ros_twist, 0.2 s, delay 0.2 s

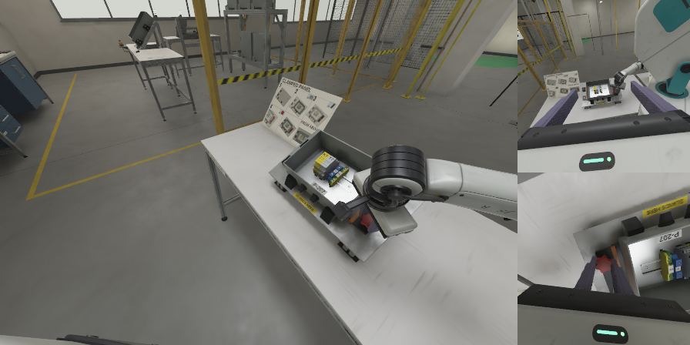R 440 -240 143, 29 -31 -90, 93 31 19, 34. L 205 223 583, 58 -76 -29, -79 -62 3, 128. Base. Camera 152 12 548, 73 11 -68, 15 -99 0

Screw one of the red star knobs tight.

right_twist: {linear: {x: 0.000, y: 0.000, z: 0.000}, angular: {x: 0.00, y: 0.00, z: 0.00}}
right_gripper: {position: 0.047}
left_twist: {linear: {x: 0.000, y: 0.000, z: 0.000}, angular: {x: 0.00, y: 0.00, z: 0.00}}
left_gripper: {position: 0.128}
cmd_vel: {linear: {x: 0.000, y: 0.000}, angular: {z: 0.00}}
